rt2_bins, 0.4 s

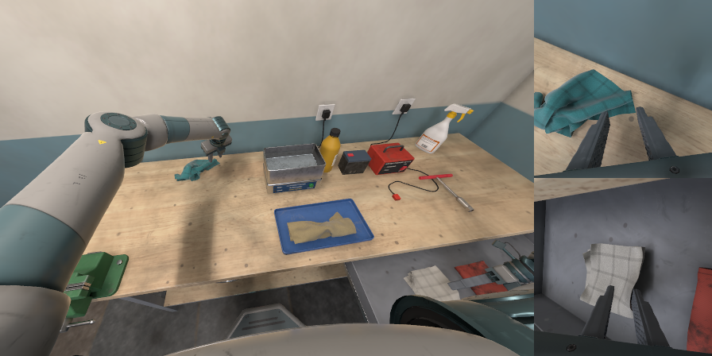R 177 -747 796, 0 56 -83, 0 -83 -56, 30. L 850 154 972, 39 27 -88, 55 -83 0, 45. Base. Head -8 48. Camera 134 -15 1581, 66 -9 -75, -14 -99 0

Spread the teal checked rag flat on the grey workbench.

0 129 123 154 117 128 128 182 128 128 128 128 128 128 166 128 128 128 128 128
